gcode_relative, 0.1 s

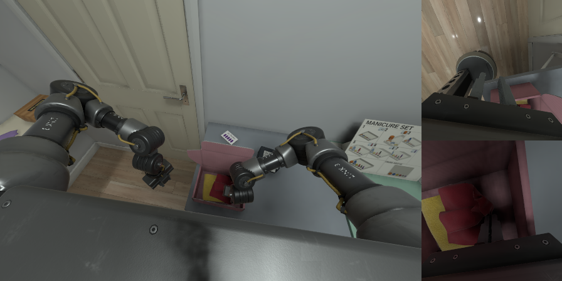R 314 -73 33, 24 6 -97, -4 -100 -7, 3. L 294 246 145, 0 0 -100, 86 -50 0, 28. Base. Head 8 56. Camera 121 11 783, 55 8 -83, 14 -99 0

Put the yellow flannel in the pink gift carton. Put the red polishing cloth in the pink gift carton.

T1 G91 G1 X-0.6 Y-1.6 Z0.9 A0.0 B0.0 C0.0 S23.8
